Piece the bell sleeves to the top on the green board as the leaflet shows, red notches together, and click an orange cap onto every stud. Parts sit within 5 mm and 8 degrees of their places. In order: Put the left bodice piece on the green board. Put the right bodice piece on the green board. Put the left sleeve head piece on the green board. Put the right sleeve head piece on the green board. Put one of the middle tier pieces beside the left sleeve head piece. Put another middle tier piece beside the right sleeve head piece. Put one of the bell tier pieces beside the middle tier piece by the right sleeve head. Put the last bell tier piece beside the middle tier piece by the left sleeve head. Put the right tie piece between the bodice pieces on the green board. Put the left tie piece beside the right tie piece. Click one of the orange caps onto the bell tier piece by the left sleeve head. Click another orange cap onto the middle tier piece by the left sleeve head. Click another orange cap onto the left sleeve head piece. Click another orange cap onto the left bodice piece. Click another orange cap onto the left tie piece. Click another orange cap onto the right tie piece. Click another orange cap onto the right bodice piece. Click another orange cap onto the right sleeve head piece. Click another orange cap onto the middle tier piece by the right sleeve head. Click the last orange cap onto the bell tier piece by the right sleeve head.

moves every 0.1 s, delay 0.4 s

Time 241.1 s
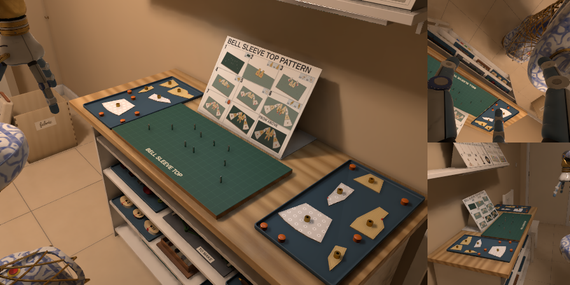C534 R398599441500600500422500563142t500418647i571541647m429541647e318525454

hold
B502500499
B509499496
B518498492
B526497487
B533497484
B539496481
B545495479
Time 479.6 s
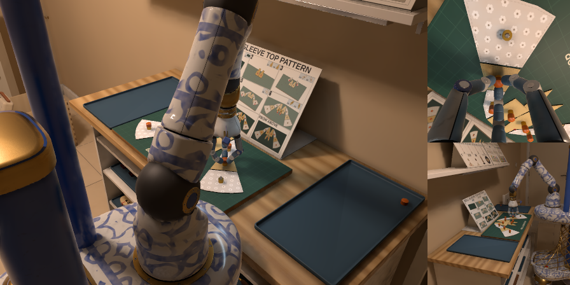C534 R507665472500600500414500551013t500484646i513507647m488507646e507542417

R500484499t500495500i505503500m495503500
R502480499500501500500m495503501
R511484496500504500500
R523493493500507500500i502501500
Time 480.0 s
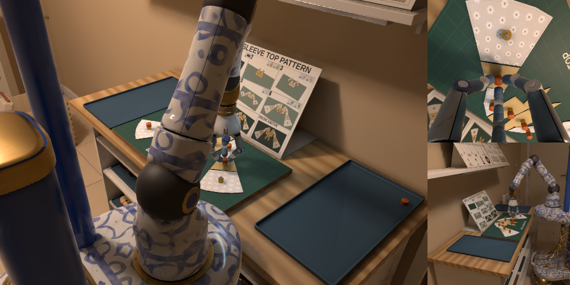C534 R507663472500600500414500551017t500483646i514508646m486508646e506542416

R541499487500513500500t500499500i501501500
R554500483500517500500
R563499480500520500500
R565500479500521500500
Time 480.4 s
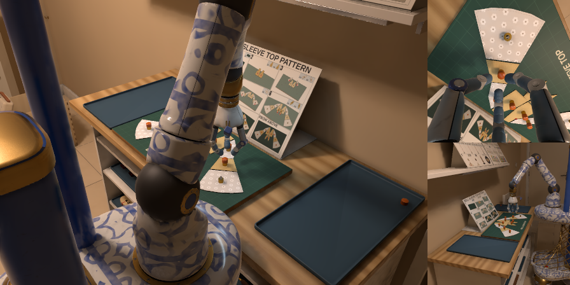C534 R512656471500600500417500555027t500478646i519511646m481511646e506538411

R565500479500521500500
R565500478500521499500
R565499479500521499500
R565499479500520499500
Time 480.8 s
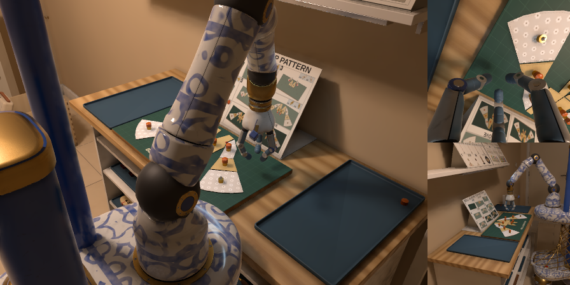C534 R533656464500600500432500573028t500477646i519511646m481511647e511539407

R566500479500521499500
R566500479500521499500
R565499480500521499500
R565499480500521499500
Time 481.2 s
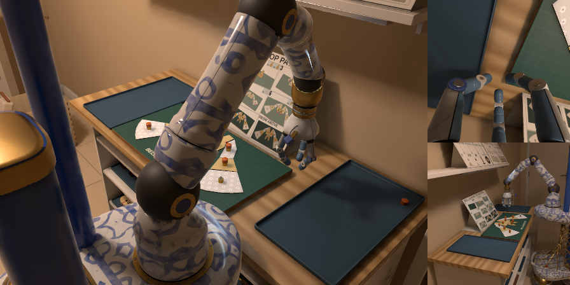C534 R563656454500600500460500591028t500477646i519511646m481511647e524544403

R566500479500521499500
R565500479500521499500
R563502480500520499500
R559504482500519499500
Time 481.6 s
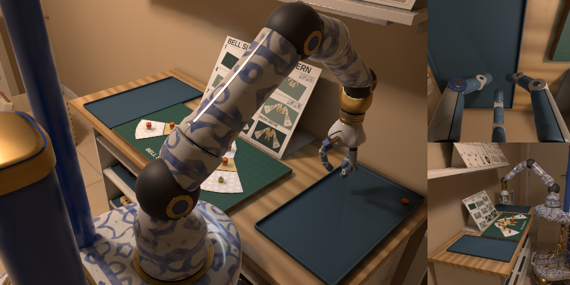C534 R591656445499600500489500599028t500477646i519511646m481511647e535553402

R547509486500515499500
R533513491500510498500
R517511496500505498500
R507507499
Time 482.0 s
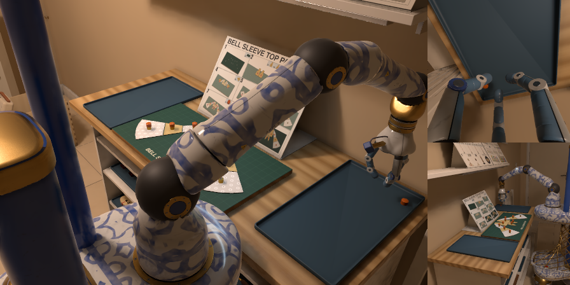C534 R617657436499600500518501598028t500477646i519511646m481511647e548570401

hold
R500501501
hold
hold
